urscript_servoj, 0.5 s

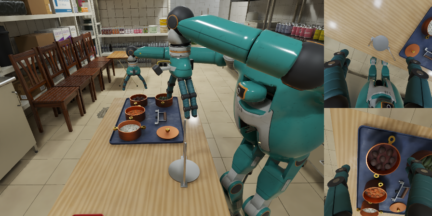R joints 63 76 -35 39 -101 93 -16, 471 -666 130, 1 0 -100, -99 16 -1, 126, tips 0 -75 146, 12 74 147, -12 74 147. L joints 115 40 -68 76 -76 104 -26, 500 42 329, 0 0 -100, 0 -100 0, 126, tips 0 75 145, 12 -74 147, -12 -74 147. Torso joints 466. Base. Camera 750 528 593, -33 -83 -46, -92 38 -3
servoj([1.0921, 1.3302, -0.6177, 0.6754, -1.7675, 1.6264, -0.2777]) # right
rq_move(0) # right
set_thumb([0.000, -0.075, 0.146]) # right
set_index([0.012, 0.074, 0.147]) # right
set_middle([-0.012, 0.074, 0.147]) # right
servoj([2.0057, 0.6968, -1.1844, 1.3249, -1.3227, 1.8131, -0.4552]) # left
rq_move(0) # left
set_thumb([0.000, 0.075, 0.145]) # left
set_index([0.012, -0.074, 0.147]) # left
set_middle([-0.012, -0.074, 0.147]) # left
set_torso([0.466])
set_base([0.000, 0.000, 0.0000])

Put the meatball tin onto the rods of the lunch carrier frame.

servoj([0.9941, 1.3760, -0.5857, 0.8191, -1.7176, 1.6109, -0.2042]) # right
servoj([2.0059, 0.6968, -1.1844, 1.3258, -1.3225, 1.8133, -0.4543]) # left
